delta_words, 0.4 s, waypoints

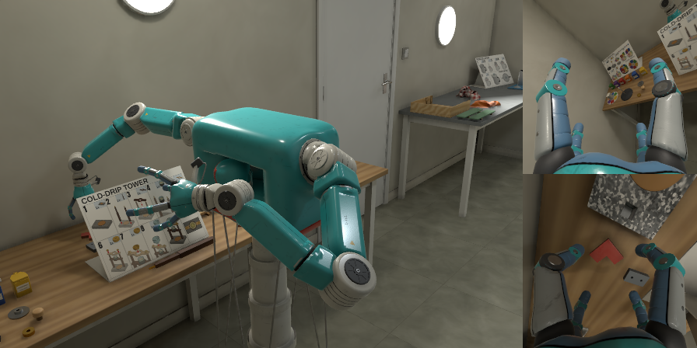R -718 760 1626, 0 100 0, 42 0 -91, 93, tips 0 -53 124, 53 0 123, 0 53 123, -53 0 123. L -273 418 957, -93 14 34, 34 1 94, 126, tips 0 73 123, 73 0 123, 0 -73 123, -73 0 123. Base. Camera 864, -2 36 93, 100 4 0

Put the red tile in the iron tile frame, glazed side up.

R down 22 tipaway 1 cw 5 tipright 1 close 1t500500500i501500499m500501499r499500499 L right 0 B500500500
